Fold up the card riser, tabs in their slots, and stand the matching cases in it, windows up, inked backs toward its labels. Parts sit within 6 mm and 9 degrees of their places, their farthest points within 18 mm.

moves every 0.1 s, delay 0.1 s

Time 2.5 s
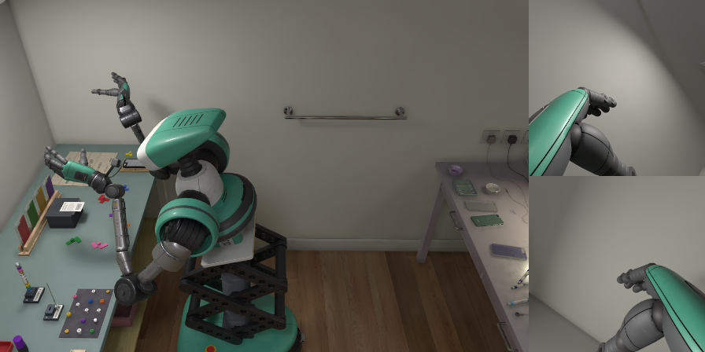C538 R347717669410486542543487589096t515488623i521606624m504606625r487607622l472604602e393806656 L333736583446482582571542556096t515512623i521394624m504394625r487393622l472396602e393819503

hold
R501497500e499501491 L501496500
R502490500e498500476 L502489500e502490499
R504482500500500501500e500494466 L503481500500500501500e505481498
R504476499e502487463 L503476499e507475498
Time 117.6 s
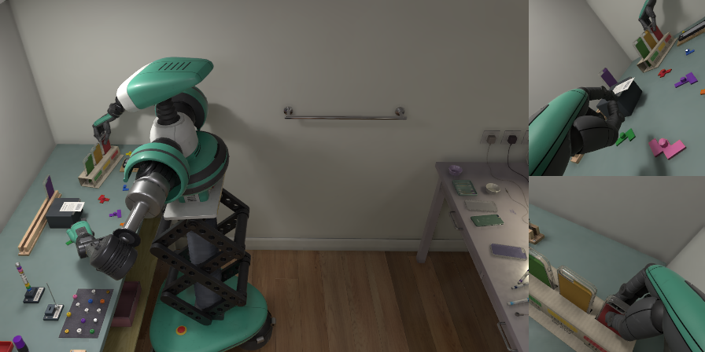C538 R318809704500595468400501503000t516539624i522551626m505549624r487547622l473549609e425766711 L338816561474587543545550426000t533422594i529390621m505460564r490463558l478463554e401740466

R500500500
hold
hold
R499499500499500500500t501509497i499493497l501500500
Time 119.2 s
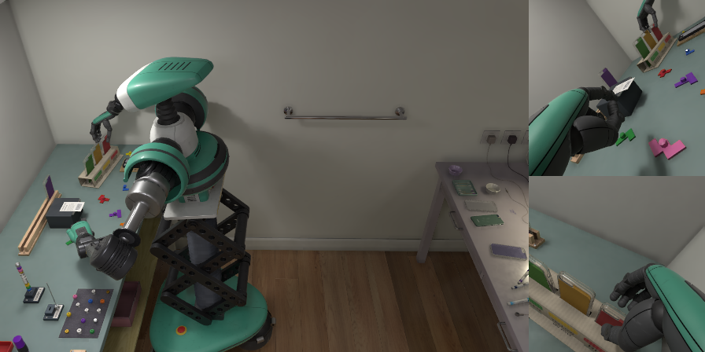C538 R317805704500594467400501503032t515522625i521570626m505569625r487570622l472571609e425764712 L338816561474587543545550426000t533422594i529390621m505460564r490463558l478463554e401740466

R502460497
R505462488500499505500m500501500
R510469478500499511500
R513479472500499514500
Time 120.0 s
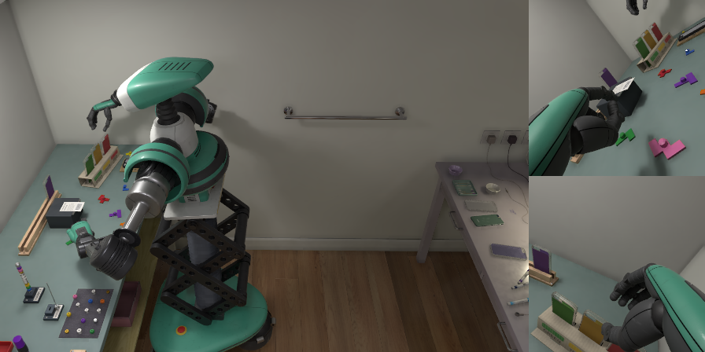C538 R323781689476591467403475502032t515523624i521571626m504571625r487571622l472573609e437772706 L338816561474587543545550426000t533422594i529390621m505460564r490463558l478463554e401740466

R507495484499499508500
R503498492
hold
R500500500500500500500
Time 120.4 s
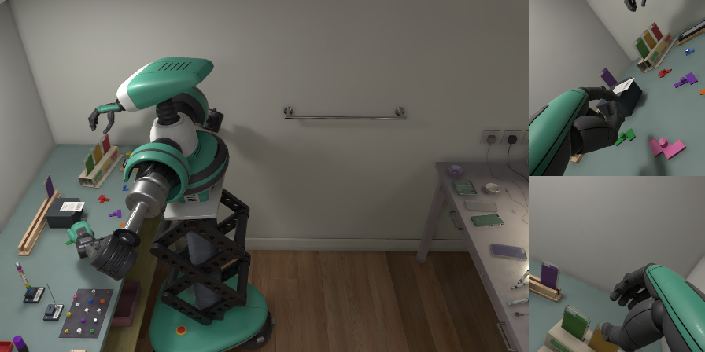C538 R326778682465587467407463502032t515523624i521571626m504571625r487571622l472573609e443777700 L338816561473587543545550426000t533422594i529390621m505460564r490463558l478463554e401740466

hold
hold
hold
hold
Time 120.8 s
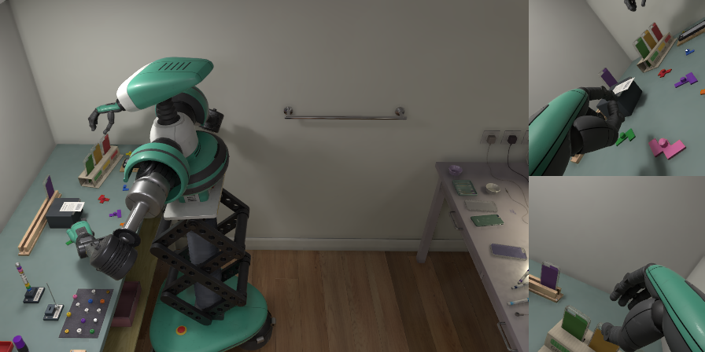C538 R326778682465587467407463502032t515523624i521571626m504571625r487571622l472573609e443777700 L338816561473587543545550426000t533422594i529390621m505460564r490463558l478463554e401740466

hold
hold
hold
hold
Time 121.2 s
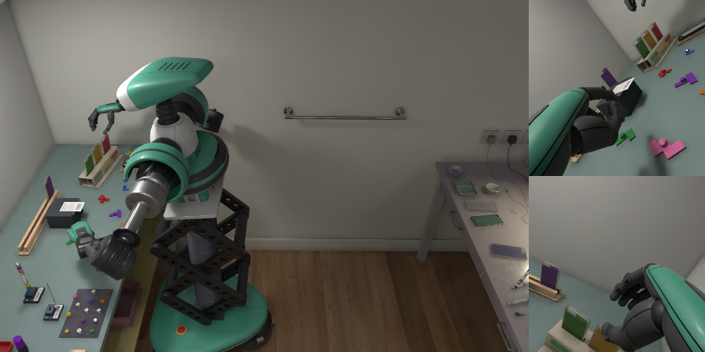C538 R326778682465587467407463502032t515523624i521571626m504571625r487571622l472573609e443777700 L338816561474587543545550426000t533422594i529390621m505460564r490463558l478463554e401740466

hold
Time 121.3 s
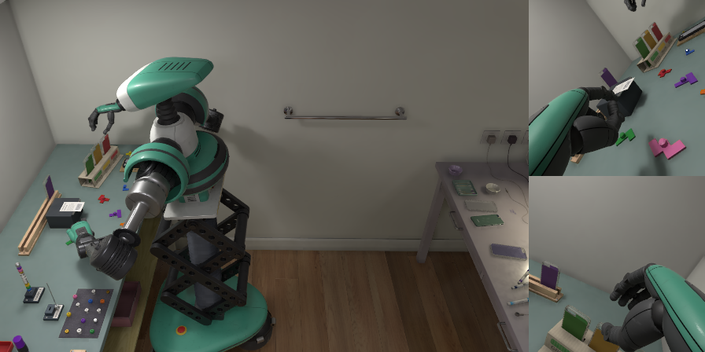C538 R326778682465587467407463502032t515523624i521571626m504571625r487571622l472573609e443777700 L338816561474587543545550426000t533422594i529390621m505460564r490463558l478463554e401740466

hold
hold
hold
hold
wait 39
done
